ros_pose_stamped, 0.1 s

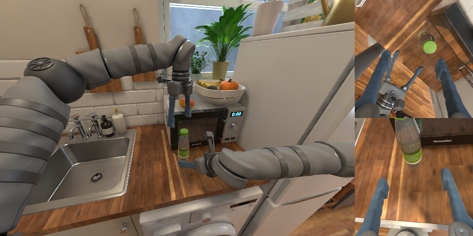R 496 -19 117, 65 35 -67, 47 -88 0, 115. L 552 53 295, 0 0 -100, 83 -56 0, 98. Camera 110 11 544, 87 11 -48, 12 -99 0
right_pose: {position: {x: 0.4960, y: -0.0192, z: 0.1169}, orientation: {x: -0.887, y: -0.222, z: -0.393, w: 0.099}}
right_gripper: {position: 0.1150}
left_pose: {position: {x: 0.5521, y: 0.0527, z: 0.2946}, orientation: {x: 0.883, y: 0.470, z: 0.002, w: 0.001}}
left_gripper: {position: 0.0983}

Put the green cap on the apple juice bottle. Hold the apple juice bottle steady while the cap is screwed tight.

finished: true
